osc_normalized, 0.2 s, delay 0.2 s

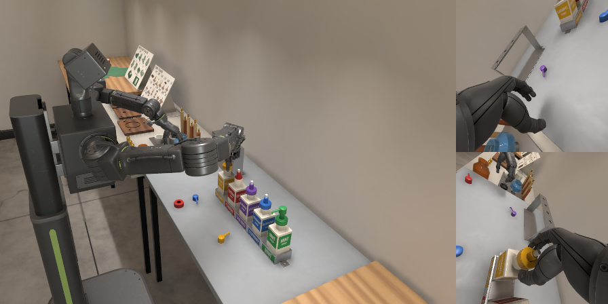R 541 -131 158, 0 -2 -100, 50 87 -2, 45, tips 13 10 104, 20 68 105, 6 68 105, -9 35 54, -18 33 49. L 453 269 89, 0 0 -100, -87 50 0, 45, tips 12 -11 104, 20 -68 105, 5 -68 106, -8 -34 55, -18 -33 50. Base. Camera -46 -1177 829, 43 78 -45, 88 -47 4

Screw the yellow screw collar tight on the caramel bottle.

[-0.008, 0.006, 0.000, 0.005, -0.007, 0.544, 0.01, -0.001, 0.032, 0.000, 0.000, -0.026, 0.000, 0.000, -0.024, 0.000, 0.000, -0.006, 0.006, 0.004, -0.007, 0.008, 0.000, 0.000, 0.000, 0.000, 0.000, 0.000, -0.12, 0.000, 0.000, 0.000, 0.000, 0.000, 0.000, 0.000, 0.000, 0.000, 0.000, 0.000, 0.000, 0.000, 0.000, 0.000, 0.000, 0.000, 0.000]
